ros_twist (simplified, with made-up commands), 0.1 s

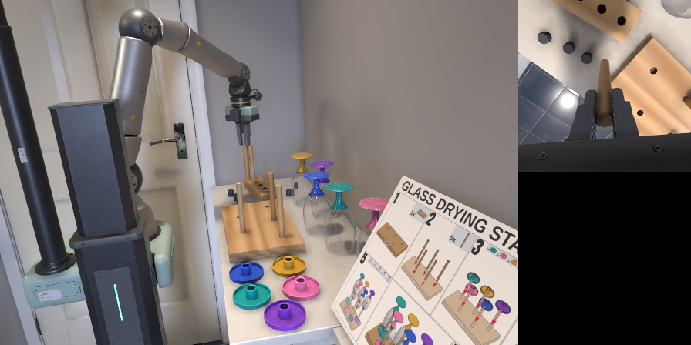R 320 -367 235, 0 0 -100, -72 -69 0, 15. Base. Camera -923 -211 489, 95 -15 -28, -18 -98 -8

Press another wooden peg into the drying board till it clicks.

twist: {linear: {x: -0.208, y: 0.072, z: -0.038}, angular: {x: 0.00, y: 0.00, z: 0.00}}
gripper: {position: 0.000}
cmd_vel: {linear: {x: 0.000, y: 0.000}, angular: {z: 0.00}}
